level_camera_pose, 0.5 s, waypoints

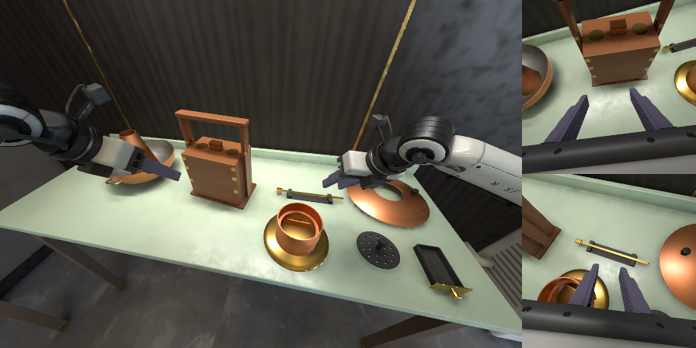R 219 360 381, -18 85 50, 98 18 5, 40. L -260 288 350, 21 80 56, 94 -1 -33, 80. Base. Head -6 40. Camera 524, 0 64 76, 100 0 0
R555590345482585550598518505040 L435572338521580556594499467080 B500500500 E500500

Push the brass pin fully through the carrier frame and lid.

R546594351493586551591525469040 L414579320520582554594499467080
